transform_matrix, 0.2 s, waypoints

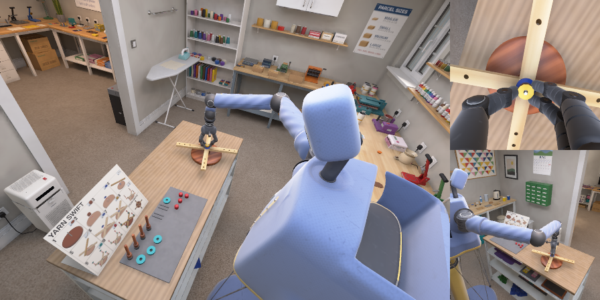R 820 -464 112, -1 0 -100, 74 67 -1, 19, tips 0 -22 176, 15 21 178, -15 17 177. Base. Camera 89 475 1093, 40 -65 -65, -78 -61 13
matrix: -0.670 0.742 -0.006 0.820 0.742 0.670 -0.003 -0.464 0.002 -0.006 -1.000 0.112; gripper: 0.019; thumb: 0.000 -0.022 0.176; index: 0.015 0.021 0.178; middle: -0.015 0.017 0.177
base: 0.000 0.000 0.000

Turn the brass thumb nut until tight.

matrix: -0.311 0.951 -0.007 0.820 0.951 0.311 0.001 -0.463 0.003 -0.007 -1.000 0.113; gripper: 0.004; thumb: 0.000 -0.004 0.169; index: 0.015 0.007 0.173; middle: -0.015 0.005 0.173
base: 0.000 0.001 0.000
